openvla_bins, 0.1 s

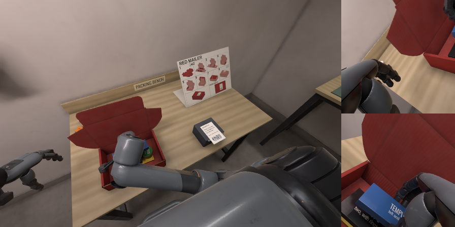R -179 160 564, 1 64 77, -50 -66 56, 39, tips 17 17 123, 26 73 124, 6 73 124, -15 72 121. L -448 214 475, -1 64 76, -3 76 -64, 82, tips 16 2 123, 28 -95 125, 6 -96 125, -17 -96 121. Base. Head -24 50. Camera 653, 0 -64 -77

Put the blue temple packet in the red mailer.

118 135 131 128 132 133 66 128 128 128 128 128 128 128 128 128 128 128 128 128 128 128 128 128 128 217 128 128 128 128 128 128 128 128 128 128 128 128 128 128 128 128 128
